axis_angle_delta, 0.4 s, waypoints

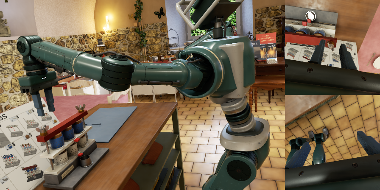R 350 -330 982, 0 0 -100, 0 -100 0, 110. L 434 564 1146, 1 0 -100, -15 99 0, 34. Base. Camera -255 984 1341, 56 -79 -25, -83 -55 -13

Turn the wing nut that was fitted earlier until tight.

right position: 0.0 0.0 0.0
left position: -5.9 -1.3 1.9; rotation: -0.44 0.79 0.44 0.2
base: 0.0 0.0 0.0
